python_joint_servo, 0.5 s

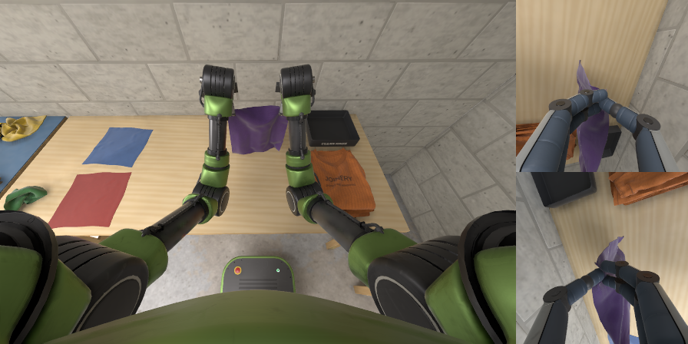R joints -15 37 111 -17 -92 -167, 671 -104 325, 31 0 -95, -95 11 -31, 0, tips 0 -5 142, 12 7 144, -12 6 144. L joints -15 37 112 -17 -92 -167, 670 110 325, 31 0 -95, 94 12 31, 0, tips 0 4 141, 12 -1 143, -12 -7 145. Torso joints 580. Base. Head 0 58. Camera 103 0 771, 53 0 -85, 0 -100 0
right.servo_j([-0.268, 0.648, 1.941, -0.292, -1.603, -2.918])
right.gripper.move(0.000)
right.move_thumb(0.000, -0.005, 0.142)
right.move_index(0.012, 0.007, 0.144)
right.move_middle(-0.012, 0.006, 0.144)
left.servo_j([-0.262, 0.644, 1.949, -0.303, -1.609, -2.917])
left.gripper.move(0.000)
left.move_thumb(0.000, 0.004, 0.141)
left.move_index(0.012, -0.001, 0.143)
left.move_middle(-0.012, -0.007, 0.145)
torso.move(0.580)
base.move(0.000, 0.000, 0.000)
head.move(0.000, 1.011)

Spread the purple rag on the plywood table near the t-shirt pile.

right.servo_j([-0.257, 0.487, 1.959, -0.267, -1.441, -2.908])
right.move_thumb(0.000, 0.011, 0.133)
right.move_index(0.012, -0.007, 0.138)
right.move_middle(-0.012, -0.007, 0.138)
left.servo_j([-0.251, 0.482, 1.968, -0.283, -1.447, -2.901])
left.move_thumb(0.000, -0.012, 0.132)
left.move_index(0.012, 0.008, 0.138)
left.move_middle(-0.012, 0.009, 0.137)
